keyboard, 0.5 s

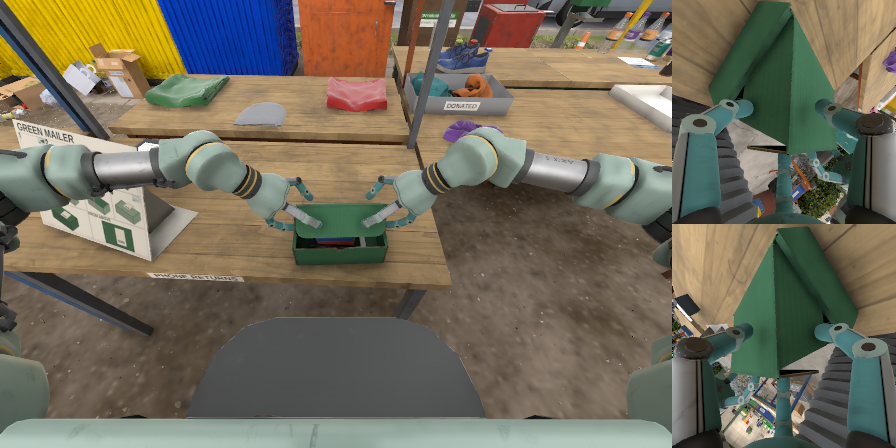R 96 429 390, -59 79 17, 22 36 -91, 80, tips 0 -48 147, 40 24 146, -43 24 146. L -74 429 385, 57 79 21, 16 -36 92, 80, tips 0 48 147, 40 -25 147, -43 -24 146. Base. Head 0 50. Camera 1380, 0 77 64, 100 0 0

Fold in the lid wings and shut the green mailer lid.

R> d11 f32 s2 i2 q3 l6 x1 index 1 1 0 middle 1 0 0 L> a10 f32 s3 i2 e2 j5 x1 index 2 1 0 middle 1 0 1
